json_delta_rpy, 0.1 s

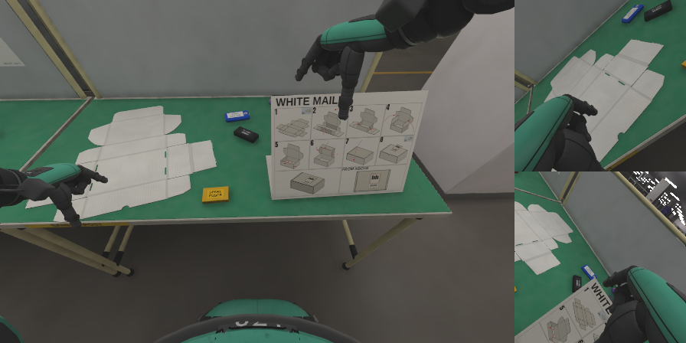R 453 -114 345, 15 10 -98, 81 56 18, 72, tips 15 -12 123, 15 105 124, 6 44 74, -10 40 66, -21 39 60. L 350 385 140, 0 0 -100, -100 0 0, 72, tips 15 12 123, 16 -105 124, 6 -44 74, -10 -40 66, -22 -39 60. Base. Head 0 46. Camera 117 0 529, 63 0 -77, 0 -100 0

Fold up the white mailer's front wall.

{"right": {"grip": 0.74}, "base": {"forward": 1.1, "left": 3.3, "turn_left": 0.1}}
